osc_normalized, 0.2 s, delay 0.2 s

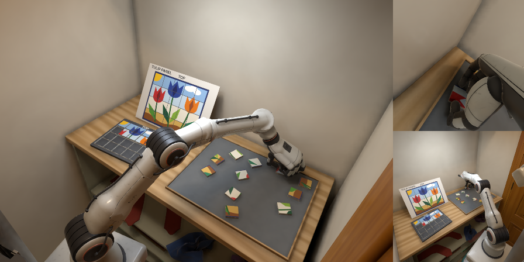R 682 -504 14, 13 -1 -99, -6 -100 0, 24, tips 23 33 156, 24 95 156, 9 61 101, -14 57 90, -30 56 81. Base. Camera -213 -435 858, 73 28 -62, 39 -92 4

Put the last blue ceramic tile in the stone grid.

[-0.002, 0.026, 0.063, 0.000, 0.002, 0.028, 0.87, 0.000, 0.000, 0.000, 0.000, 0.000, 0.000, 0.000, 0.001, -0.016, 0.001, 0.004, -0.016, -0.004, 0.006, -0.017, 0.000, 0.000, 0.000]
